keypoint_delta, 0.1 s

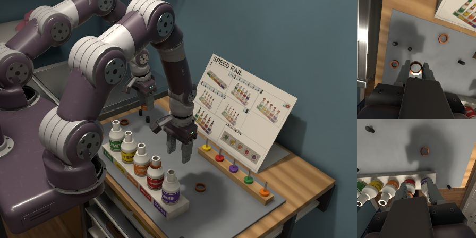R 29 784 940, -1 100 0, 71 1 -70, 53. L -93 830 1287, 12 98 13, 70 1 -72, 34. Base. Camera 1806, 2 57 82, 100 -4 0

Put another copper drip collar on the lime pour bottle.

R538535505510501507495500493 L483477459485502496502502484 B500500500
